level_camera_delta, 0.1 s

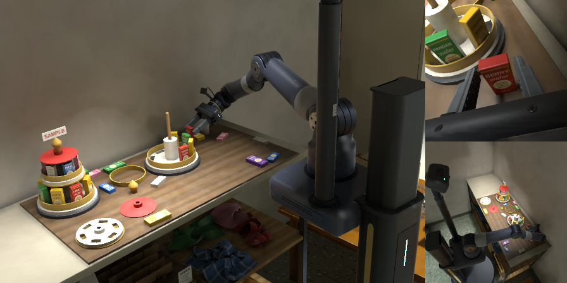R -134 813 1888, -72 46 -51, -58 -1 81, 46. Base. Camera 890, -3 42 91, 100 6 0

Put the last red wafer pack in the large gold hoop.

R499500501502500496500 B500500500
